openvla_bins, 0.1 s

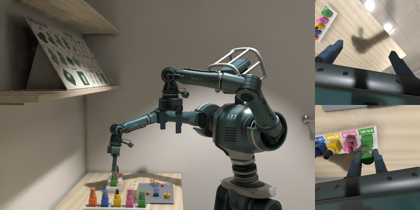R -240 343 2032, -8 99 8, 11 9 -99, 27. L 51 92 1445, 0 100 7, 48 7 -88, 110. Base. Camera 1485, 0 -100 -7

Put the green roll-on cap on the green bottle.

129 132 128 126 127 137 0 128 128 128 128 128 128 255 128 128 128
